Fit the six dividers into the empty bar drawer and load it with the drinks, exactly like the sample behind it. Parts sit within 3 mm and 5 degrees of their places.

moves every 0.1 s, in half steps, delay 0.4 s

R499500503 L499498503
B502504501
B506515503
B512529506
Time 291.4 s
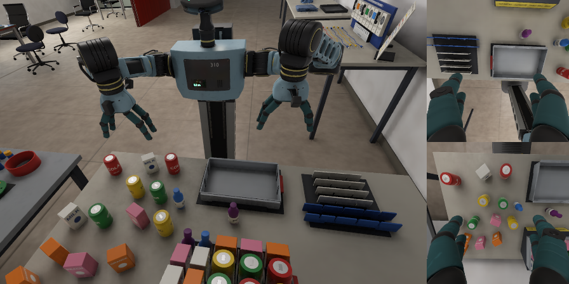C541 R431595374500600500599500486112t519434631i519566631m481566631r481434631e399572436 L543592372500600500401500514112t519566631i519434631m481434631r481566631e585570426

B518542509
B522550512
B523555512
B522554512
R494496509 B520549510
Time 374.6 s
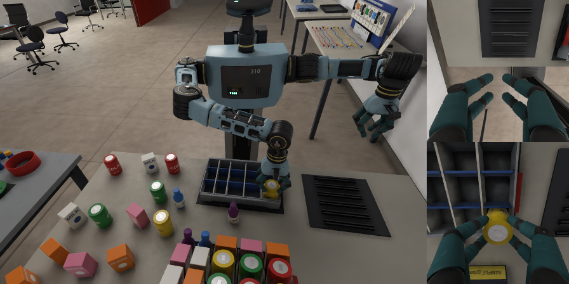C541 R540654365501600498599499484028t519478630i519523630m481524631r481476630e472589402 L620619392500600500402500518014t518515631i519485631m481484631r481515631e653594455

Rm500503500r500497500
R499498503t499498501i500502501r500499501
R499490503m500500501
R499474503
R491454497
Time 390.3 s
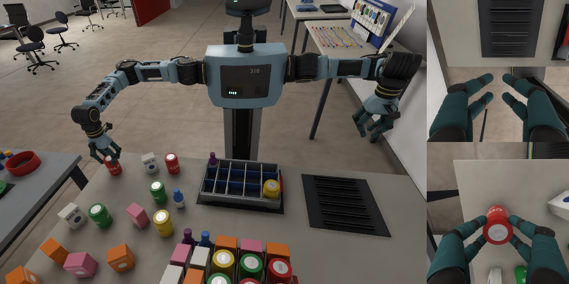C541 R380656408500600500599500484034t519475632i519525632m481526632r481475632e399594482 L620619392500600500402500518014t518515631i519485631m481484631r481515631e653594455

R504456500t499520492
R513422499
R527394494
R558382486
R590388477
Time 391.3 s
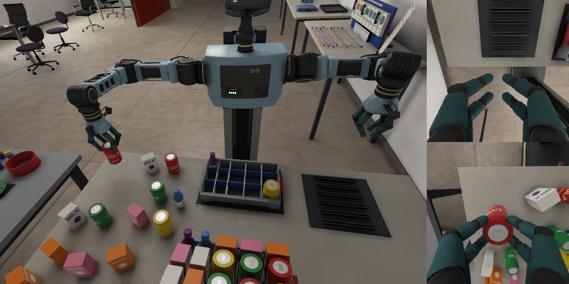C541 R390634405500600500599500483028t519478630i519523631m481523631r481477631e399593481 L620619392500600500402500518014t518515631i519485631m481484631r481515631e653594455

R661498458e505476409 Le503496501
R664498458e513470399
R662498459e521470389
R662498459501500497500e531470382
R662498459e544470376
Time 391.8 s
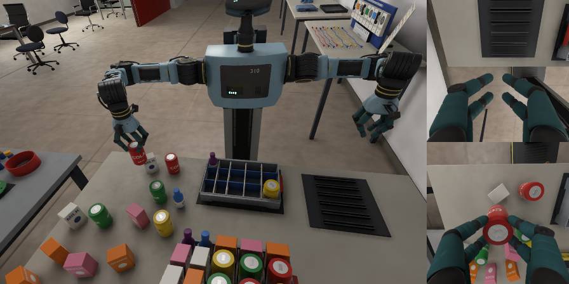C541 R421629396499600500599501483028t519478630i519523631m481523631r481477631e398590469 L620619392500600500402500518014t518515631i519485631m481484631r481515631e653594455

R662500459e559466374
R662500459
R662500459
R662498459498500497500
R661498458e610478393
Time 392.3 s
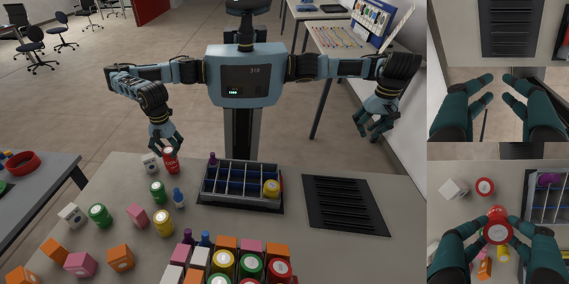C541 R454629387500600501599500483028t519478630i519523631m481523631r481477631e402584446 L620619392500600500402500518014t518515631i519485631m481484631r481515631e653594455

R662500459
R662500459498500497500
R660500461
R648498464e631496441
R630498468e620496458
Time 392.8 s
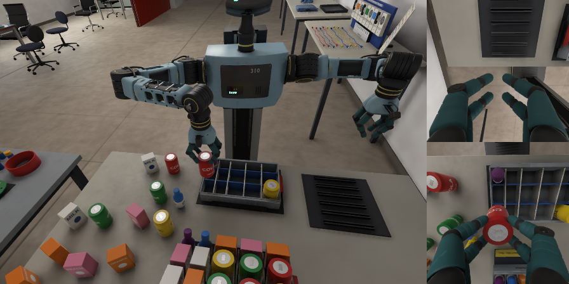C541 R487629378500600501599500483028t519478630i519523631m481523631r481477631e420579421 L620619392500600500402500518014t518515631i519485631m481484631r481515631e653594455

R597500477498500497500e592500473
R567500485i501466484m501467484r501534483e564504485
R536500493i501466484m501467484r501534483e536502493
Ri501466484m501467484r501534483
Ri501466484m501467484r501534483
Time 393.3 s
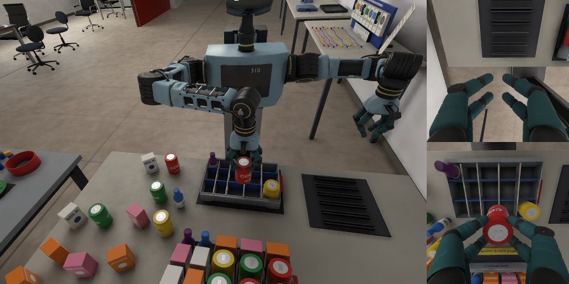C541 R518629369501600501599500483028t519478630i519523631m481523631r481477631e447577406 L621619392500600500402500518014t518515631i519485631m481484631r481515631e653594455

Ri501466484m501467484r501534483
Ri501466484m501467484r501534483
Ri501466484m501467484r501534483
Ri501466484m501467484r501534483
R497498502i501466484m501467484r501534483
R495498503t499519493i501466484m501467484r501534483
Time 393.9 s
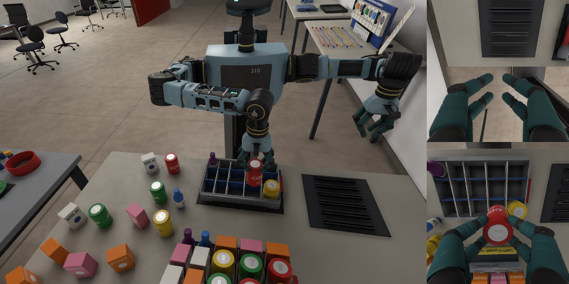C541 R524630368502600500599498483028t519478630i519523631m481523631r481477631e456577404 L620619392500600500402500518014t518515631i519485631m481484631r481515631e653594455

Ri502466483m502467484r501534483
Ri502466484m502467484r502534483
Ri502466484m502467484r502534483
Ri502466484m502467484r502534483
Ri502466484m502467484r502534483
Ri502466484m502467484r502534483
R498506504i502466484m502467484r502534483
R498522504i502466484m502467484r502534483
R498542504i502466484m502467484r502534483
R497558502i502466484m502467484r502534483
R498566501i502466483m502467484r502534483
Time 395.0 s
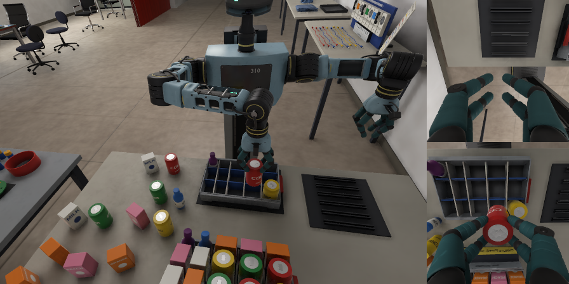C541 R524630368502600500599498483028t519478630i519523631m481523631r481477631e455577404 L620619392500600500402500518014t518515631i519485631m481484631r481515631e653594455

R497570502i502466483m502467484r502534483
R499568503i502466484m502467484r502534483
R498566504i502466484m502467484r502534483e501528497
R498558504i502466483m502467484r502534483e505522497
R498548504i502466483m502467484r502534483
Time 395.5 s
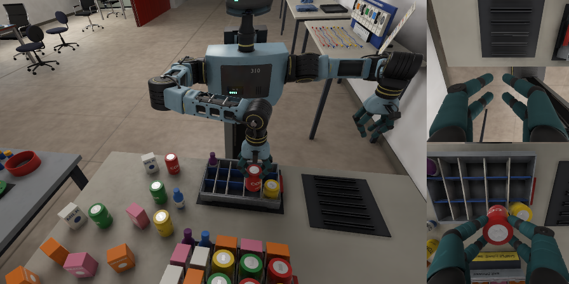C541 R524638368502600500599498483028t519478630i519523631m481523631r481477631e455581403 L620619392500600500402500518014t518515631i519485631m481484631r481515631e653594455

R498532504i502466483m502467484r502534483
R499516503497500499500i502466483m502467484r502534483
Ri502466483m502467484r502534483
Ri502466483m502467484r502534483
Ri502466483m502467484r502534483
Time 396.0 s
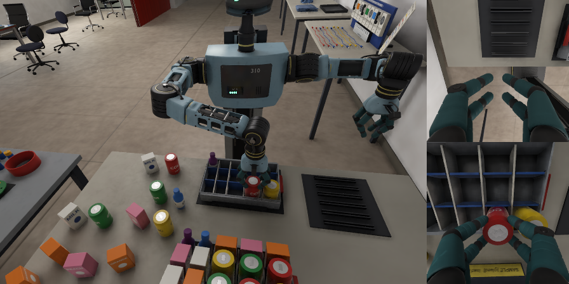C541 R524652368502600500599498483028t519478630i519523631m481523631r481477631e455587402 L620619392500600500402500518014t518515631i519485631m481484631r481515631e653594455

Ri502466483m502467484r502534483
R498500501t499515495i502474489m502474489r502527488
Rt500505498i501491497m501491497r501510497
Rt500499500i500501500m500501500r500499500
Rt500497500i500503500m500503500r500497500
Rt500495500i500504500m500504500r500495500
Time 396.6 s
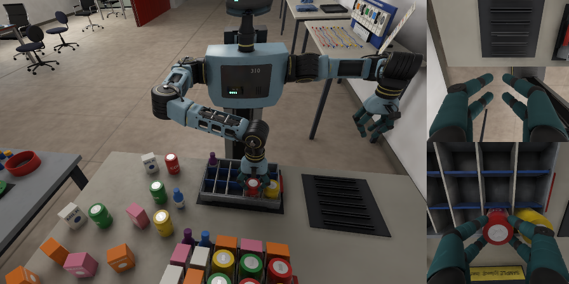C541 R524654368502600499599498483029t519478630i519523631m481523631r481477631e455588402 L620619392500600500402500518014t518515631i519485631m481484631r481515631e653594455

hold
Rt500498500i500502500m500502500
Ri500502500r500498500
R497496502t500499501m500501500
R497480502t500498501m500501500
R494460502500498500500r500499500
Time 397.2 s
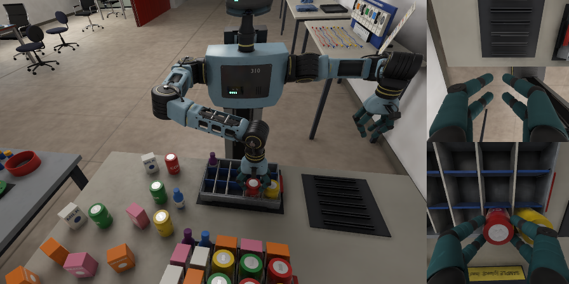C541 R524654368502600499599498483039t519472630i519528631m481528631r481472631e455588402 L620619392500600500402500518014t518515631i519485631m481484631r481515631e653594455

R476434496500492500500m500501500
R450422492500484500500t499499500i500501500
R408438483500470500500e434472519
R372466476501458502500e411486529
R347488470501450502500e402496537
R338498467499448503500
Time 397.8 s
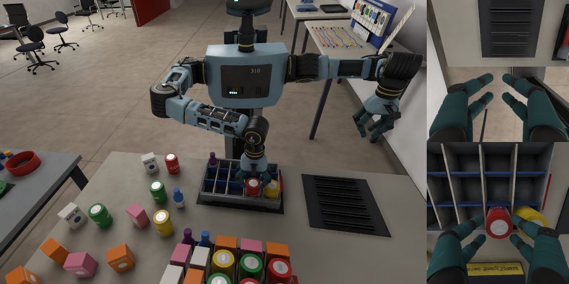C541 R523649368502600499599498485042t519471631i519529631m481529631r481471631e454586403 L620619392500600500402500518014t518515631i519485631m481484631r481515631e653594455

R336500468499446503500
R335498469499446503500
R335500469499446503500e429508546
R335500469499446503500e440504544
R335500469499446503500e447504544
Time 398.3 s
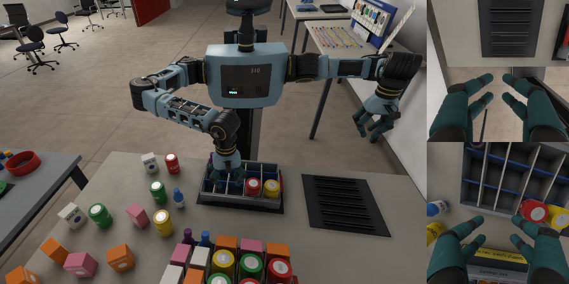C541 R499641362502600500599498513044t518470631i519530631m481529631r481470631e436583409 L620619392500600500402500518014t518515631i519485631m481484631r481515631e653594455

R335500469499446503500e457508537
R335500469499446503500e467506531
R335502469499448503500
R343502471499450503500
R357506474499454503500
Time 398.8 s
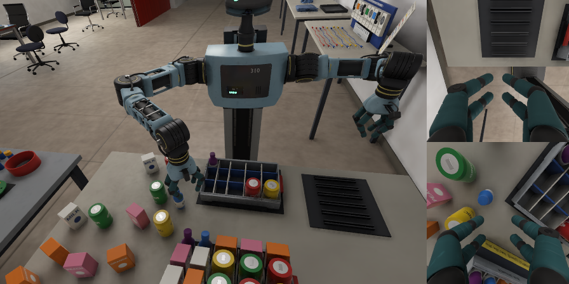C541 R465641355502600500587499549044t518470631i519530631m481529631r481470631e421585419 L620619392500600500402500518014t518515631i519485631m481484631r481515631e653594455

R393518481499464503500
R430530488498478504500
R466526496498488504500
hold
hold
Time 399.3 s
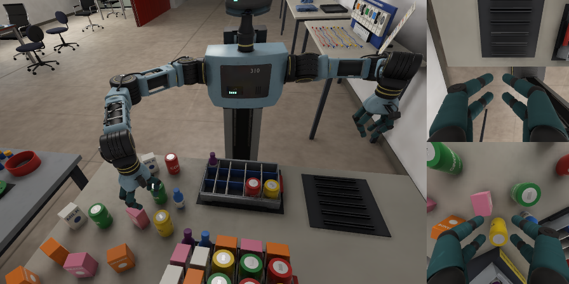C541 R433642349502600501563498577044t518470631i519530631m481529631r481470631e416586424 L620619392500600500402500518014t518515631i519485631m481484631r481515631e653594455

hold
hold
hold
hold
R501500502
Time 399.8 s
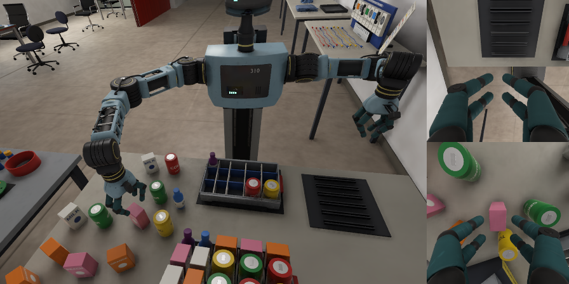C541 R424646347500600500555500584044t518470631i519530631m481529631r481470631e416588423 L620619392500600500402500518014t518515631i519485631m481484631r481515631e653594455

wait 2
R501510502m500501500r500499500
R501524502
R500540500
R500548500
R500544500
R499534503
R499518503
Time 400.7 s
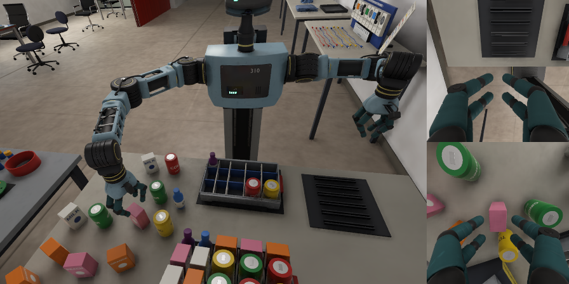C541 R424647347500600500555500584044t518470631i519530631m481530631r481470631e416589423 L620619392500600500402500518014t518515631i519485631m481484631r481515631e653594455

hold
hold
hold
Rt500505500i500495500m500495500r500505500
hold
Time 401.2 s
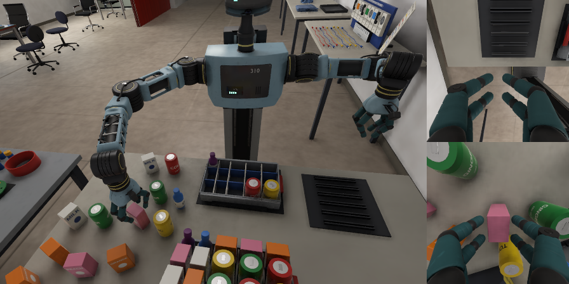C541 R424655347500600500555500584044t518470631i519530631m481530631r481470631e417592423 L620619392500600500402500518014t518515631i519485631m481484631r481515631e653594455

hold
Rt500505500i500495500m500496500r500505500
Rm500496500r500505500
Rt501500500i500499500m500499500r500501500
Rt500508497i500486496m500486496r500513496
Rt500517494i500473490m500473490r500525490
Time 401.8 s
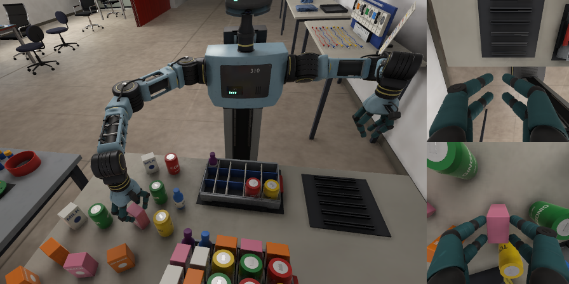C541 R424656347500600500555500584035t518474631i519526631m481526631r481474631e417592423 L620619392500600500402500518014t518515631i519485631m481484631r481515631e653594455

R499496503t500523491i500464483m500465484r500534484
R499482503e502486496 Le501496497
R499460503
R499428503
R502398503
R517376508500498500500
R538374518500496500500
R573402536502492499500e497464509
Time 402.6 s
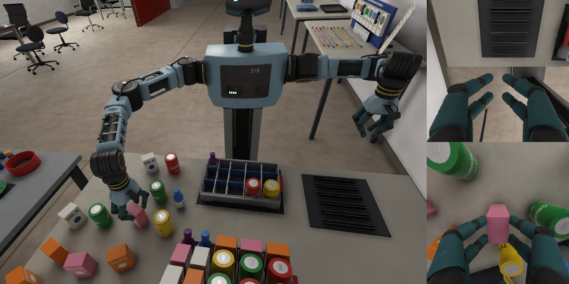C541 R424654347500600500555500584030t519477630i519524631m481524631r481477630e416591423 L620619392500600500402500518014t518515631i519485631m481484631r481515631e653594455

R606438553502488499500e493472512
R628472565502484499500e492484513
R637488568502484499500e497488507
R641496571502484499500
R641498571502484499500
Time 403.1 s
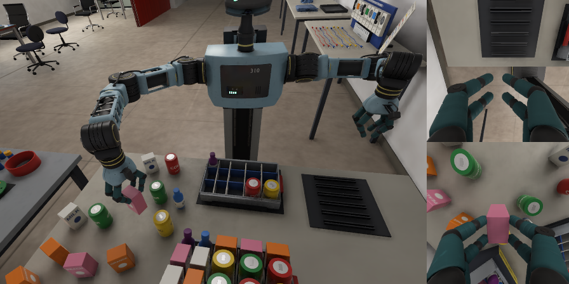C541 R429631349500600500554500584030t519477630i519524631m481523631r481477630e416583424 L620619392500600500402500518014t518515631i519485631m481484631r481515631e653594455

R641500571502482499500
R642500572502482499500
R642500572502484499500e538490463
R642500572502484499500e550488456
R641498571501484497500e556486454
